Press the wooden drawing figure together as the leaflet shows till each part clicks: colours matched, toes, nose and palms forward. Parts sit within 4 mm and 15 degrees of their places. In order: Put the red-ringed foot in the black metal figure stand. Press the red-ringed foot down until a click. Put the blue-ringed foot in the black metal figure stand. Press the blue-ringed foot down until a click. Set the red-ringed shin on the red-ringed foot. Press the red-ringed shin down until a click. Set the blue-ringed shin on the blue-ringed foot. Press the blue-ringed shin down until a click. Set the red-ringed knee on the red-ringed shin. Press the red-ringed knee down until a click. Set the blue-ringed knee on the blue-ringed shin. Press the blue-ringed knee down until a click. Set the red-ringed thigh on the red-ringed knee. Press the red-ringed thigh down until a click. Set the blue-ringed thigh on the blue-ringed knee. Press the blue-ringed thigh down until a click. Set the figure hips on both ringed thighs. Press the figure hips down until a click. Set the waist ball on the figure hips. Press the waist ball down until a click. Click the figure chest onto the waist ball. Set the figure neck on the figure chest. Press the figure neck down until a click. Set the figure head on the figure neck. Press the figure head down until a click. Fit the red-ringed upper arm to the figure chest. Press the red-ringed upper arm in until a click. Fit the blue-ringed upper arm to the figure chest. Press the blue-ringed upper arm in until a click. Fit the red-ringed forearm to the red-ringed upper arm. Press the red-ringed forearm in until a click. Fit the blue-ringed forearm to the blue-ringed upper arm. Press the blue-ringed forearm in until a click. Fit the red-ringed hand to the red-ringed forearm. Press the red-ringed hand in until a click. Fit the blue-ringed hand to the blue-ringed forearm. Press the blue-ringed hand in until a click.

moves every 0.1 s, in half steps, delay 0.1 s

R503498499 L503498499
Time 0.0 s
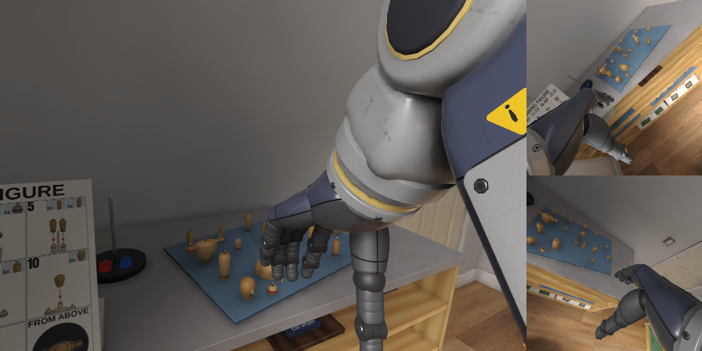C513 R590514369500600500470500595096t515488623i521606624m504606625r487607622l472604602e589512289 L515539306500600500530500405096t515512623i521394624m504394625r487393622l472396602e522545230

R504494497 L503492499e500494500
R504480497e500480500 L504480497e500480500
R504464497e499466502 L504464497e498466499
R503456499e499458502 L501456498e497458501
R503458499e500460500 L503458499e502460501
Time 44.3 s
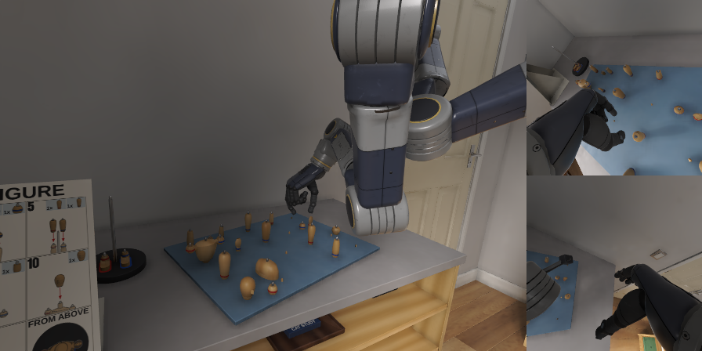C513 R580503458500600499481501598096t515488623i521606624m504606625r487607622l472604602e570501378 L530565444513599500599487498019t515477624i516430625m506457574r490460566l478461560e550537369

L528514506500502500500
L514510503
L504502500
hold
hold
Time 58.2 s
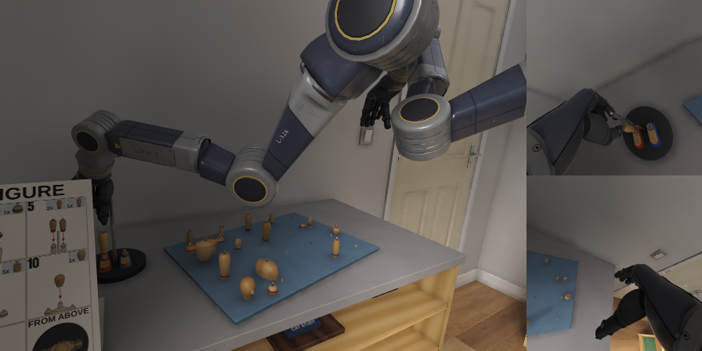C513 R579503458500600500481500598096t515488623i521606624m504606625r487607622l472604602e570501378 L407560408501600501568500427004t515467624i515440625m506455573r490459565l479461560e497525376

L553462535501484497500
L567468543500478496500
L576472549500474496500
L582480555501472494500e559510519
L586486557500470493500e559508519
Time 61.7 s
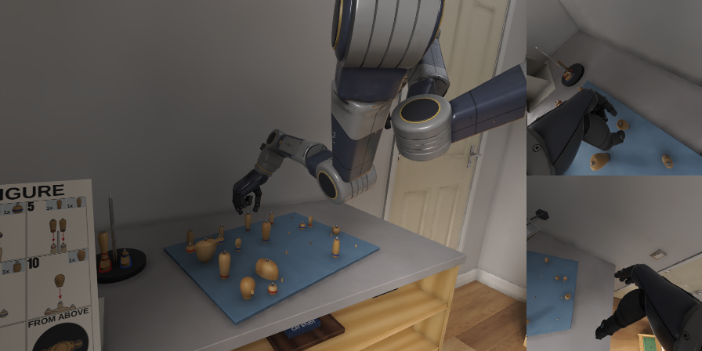C513 R579503458500600499481501598096t515488623i521606624m504606625r487607622l472604602e570501378 L489577465511598516597486520019t515477624i516430625m506456574r490460566l479461560e540527388

L503516498
L502506499500500500500
hold
hold
Lt500495500i499504500
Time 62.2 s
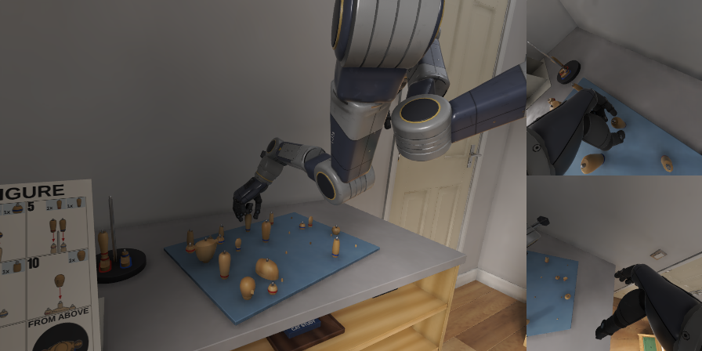C513 R579503458500600499481501598096t515488623i521606624m504606625r487607622l472604602e570501378 L490580465511598516597486520019t515477624i516430626m506456574r490460566l479461560e540527388

Li499505500
Lt500495500i500505500
Lt500496500i500506500
Lt500496500i501506500
Lt500499500i500504500
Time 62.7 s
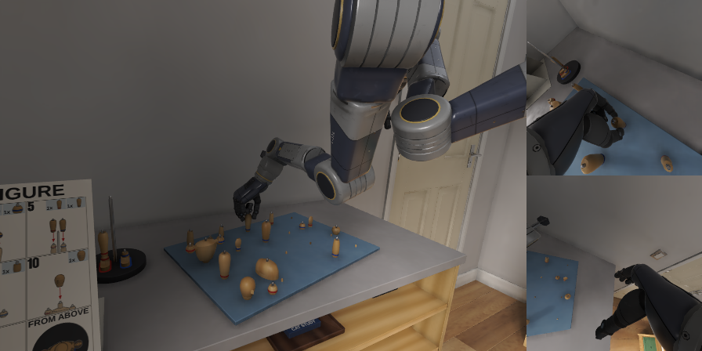C513 R579503458500600499481501598096t515488623i521606624m504606625r487607622l472604602e570501378 L490580465511598516597486519010t515471625i515436626m506456574r490460566l479461560e540527388

Lt500496499i500505499
Lt501491497i501508497m500500498r500500497l500500498
Lt501488496i502511496m500500497
Lm500500497r500500497l501500497
Lt501488497i502512496m500500497r500500497
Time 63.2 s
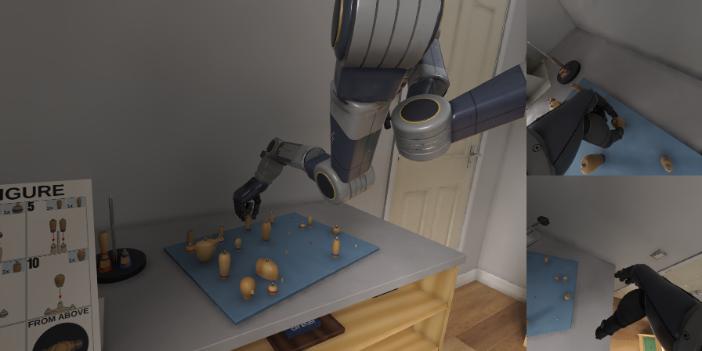C513 R579503458500600499481501598096t515488623i521606624m504606625r487607622l472604602e570501378 L490580465511598516597486519008t515470624i515437625m506456572r490460563l479461558e540527388

Lm500500497l501499497
Lm500500497r500500497
L503496498t501490497i502510497m500500497l500500498
L503484498t501492498i501508498m500500497r499500497l500500498
L501470497t500493499i500507499m500500497r499499498l500500498
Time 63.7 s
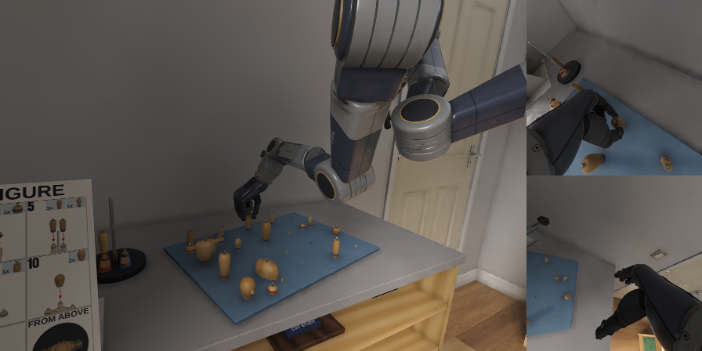C513 R579503458500600499481501598096t515488623i521606624m504606625r487607622l472604602e570501378 L490579465511598516597486519008t515471624i516438625m506456566r490460559l479460554e540527388

L493458493500496500500t500494499i500506499m500499498l500499499
L486454485500492500500t501495499i501506498r500498500
L472456475500488500500t501495499i501505498m500500501r500499501
L457460466500482500500m500501502l500500501
L444466457500476500500t500496499i500504499m500501503r500500502l500500502e490492511
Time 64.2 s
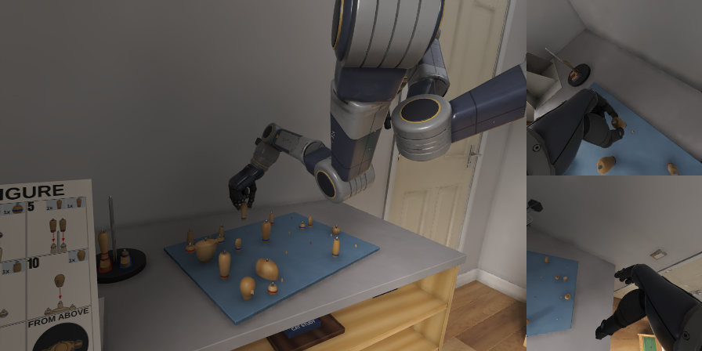C513 R579503458500600499481501598096t515488623i521606624m504606625r487607622l472604602e570501378 L485569461510598517595486527009t515471624i515437625m507456565r490458558l479459553e540526388

L435470449498472501500e486490511
L429476443499468503500m500500502
L424482439501464502500r500501501l501501501
L421488439500464500500
L421492439500464500500m500500501
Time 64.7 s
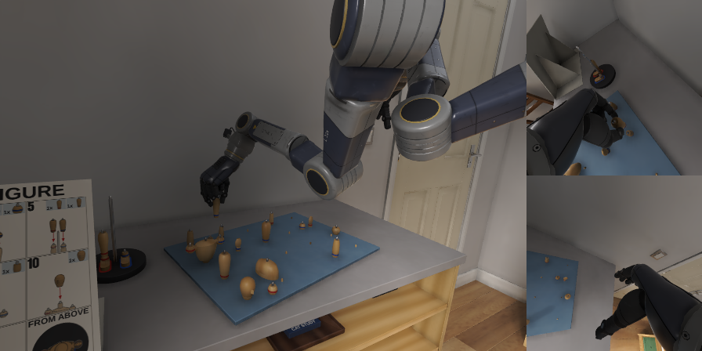C513 R579503458500600499481501598096t515488623i521606624m504606625r487607622l472604602e570501378 L464562447503598520583486554009t515471624i515437625m507456568r490459561l479460555e535525390

L424496439498462501500r500500501
L425498441498462501500
L424500439499464503500
L424502439501464502500
L425504441500466500500
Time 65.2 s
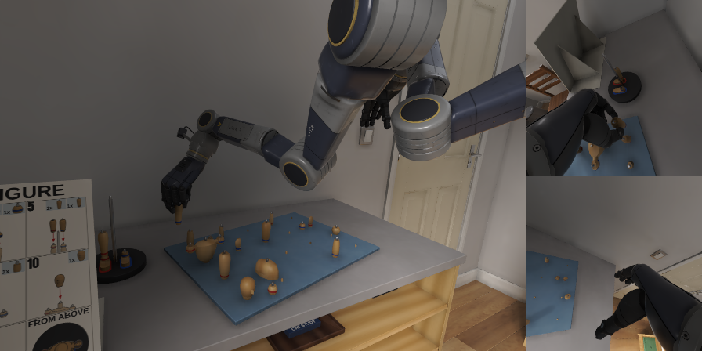C513 R579503458500600499481501598096t515488623i521606624m504606625r487607622l472604602e570501378 L439562428496598519556487582009t515471624i515437625m507457569r490459562l479460556e520520394

L430504445498470501500
L438506451499474503500
L446508456501478502500
L455508462501482502500
L462508467498488501500
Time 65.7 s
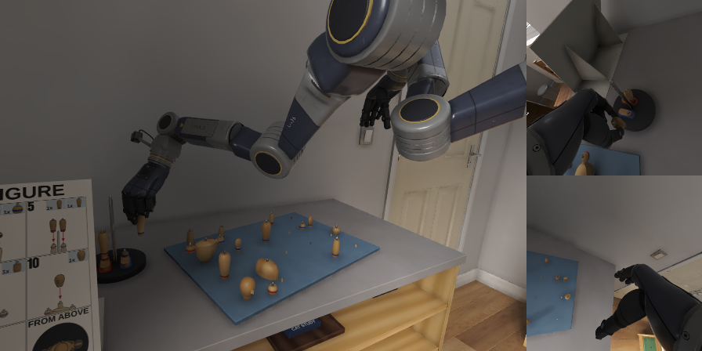C513 R579503458500600499481501598096t515488623i521606624m504606625r487607622l472604602e570501378 L423565417491598517536487592009t515471624i515437625m507457569r490459562l479460556e507516394

L470508474498494501500
L478510481
L491506489
hold
hold
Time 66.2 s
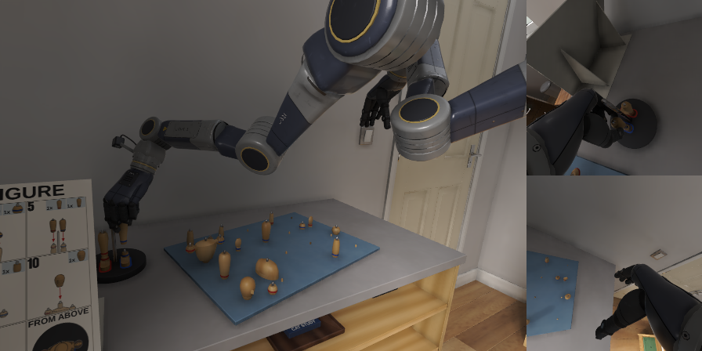C513 R579503458500600499481501598096t515488623i521606624m504606625r487607622l472604602e570501378 L416567411490598516532488594009t515471624i515437625m507457569r490459562l479460556e500513392

hold
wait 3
L504496500
hold
hold
hold
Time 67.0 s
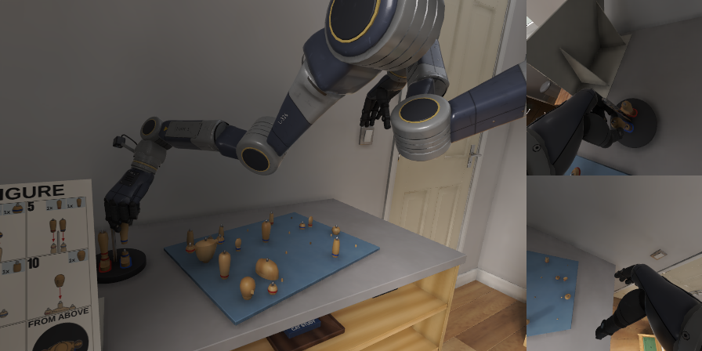C513 R579503458500600499481501598096t515488623i521606624m504606625r487607622l472604602e570501378 L416567412490598516532488594009t515471624i515437625m507457569r490459562l479460556e501514392

Lt500492498i501508498
Lt501488497i502512497m500499498r500499498l500499499
Lt501488497m500500497r500500497l500499498
Lt501488497m500500497r500500497
Li502512496m500500497r500499497l500499498
Ll500499498
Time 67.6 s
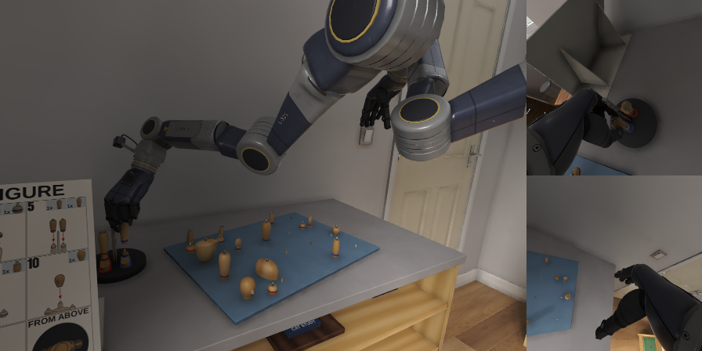C513 R579503458500600499481501598096t515488623i521606624m504606625r487607622l472604602e570501378 L416567412490598516532488594008t515470624i515437626m507456566r490459559l479459554e501514392

L502500496
L502506496m500499498r499499498l500499498
L502514496
L501516497
L501514497
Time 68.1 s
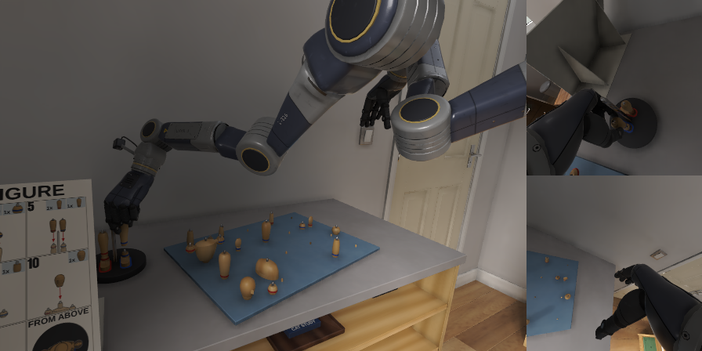C513 R579503458500600499481501598096t515488623i521606624m504606625r487607622l472604602e570501378 L416569412490598516532488594009t515470624i516438625m507455563r490457556l478458551e500514391

L503510498
L503508498
L503508498
L503508498
hold
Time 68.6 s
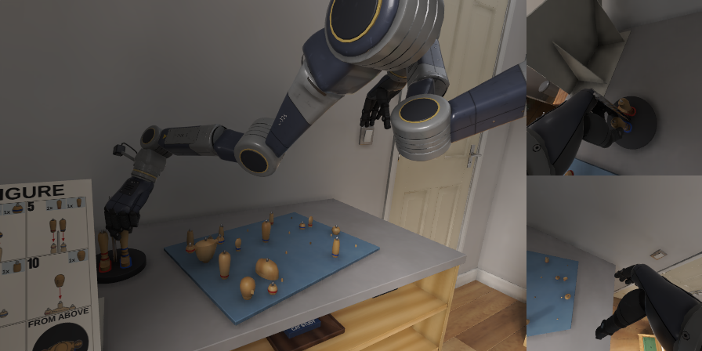C513 R579503458500600499481501598096t515488623i521606624m504606625r487607622l472604602e570501378 L416573412490598516532488594009t515470624i516438625m507455563r490457556l478458551e499514391

hold
L503502498
hold
Lt501491498i501508498
Lt500497499i500503499
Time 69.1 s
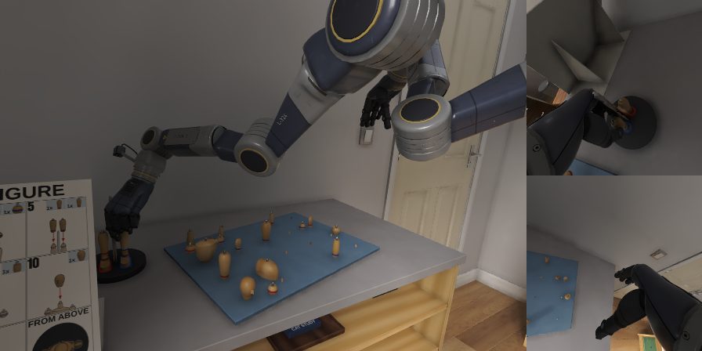C513 R579503458500600499481501598096t515488623i521606624m504606625r487607622l472604602e570501378 L416573412490598516532488594009t515471624i516437625m507455563r490457556l478458551e499514391

Lt500501500i500499500
Lt500502500i500498500
Lt500503500i500497500
Lt500503500i500497500
Li500497500m500500501r500500501l500501501
Lt500501500m500501505r500502504l500502503
L503492498497500499500t500499500m500501506r500501503l501502505
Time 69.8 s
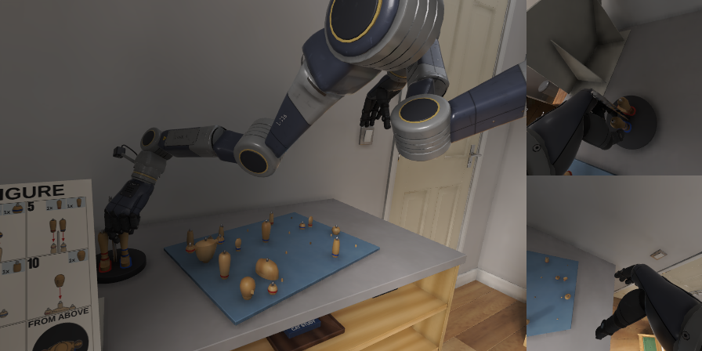C513 R579503458500600499481501598096t515488623i521606624m504606625r487607622l472604602e570501378 L416574412490598516532488594015t515475624i516433625m507455564r490458557l478459552e499514390

L503470501488500503500m499500506r500502506l501503504
L504452502479500508500m499500506l501501505
L504464502484500505500m500500502r500500504
L504486500494500502500m500500502r500500502
Li499501500m500500502r500500502l500500502
